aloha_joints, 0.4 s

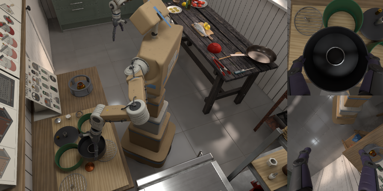R joints 132 18 -107 96 -84 39 74, 371 -174 1236, 0 0 -100, 0 100 0, 126, tips 0 -74 146, 0 74 147. L joints 72 125 -91 120 -57 -13 -138, 142 646 1033, 22 26 -94, 75 -66 -1, 126, tips 0 87 138, 0 -85 139. Torso joints 628. Base. Camera -332 1029 2148, 24 -60 -77, -92 -39 2
[1.263, 2.175, -1.581, 2.097, -1.000, -0.228, -2.401, 1.00, 0.000, 0.087, 0.138, 0.000, -0.085, 0.139, 2.304, 0.313, -1.861, 1.680, -1.464, 0.679, 1.300, 1.00, 0.000, -0.074, 0.146, 0.000, 0.074, 0.147, 0.628, 0.000, 0.000, 0.000]

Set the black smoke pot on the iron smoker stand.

[1.259, 1.923, -1.447, 2.181, -1.147, -0.286, -2.285, 1.00, 0.000, 0.055, 0.148, 0.000, -0.033, 0.150, 2.305, 0.315, -1.859, 1.682, -1.465, 0.680, 1.301, 1.00, 0.000, -0.074, 0.146, 0.000, 0.074, 0.147, 0.628, 0.000, 0.000, 0.000]
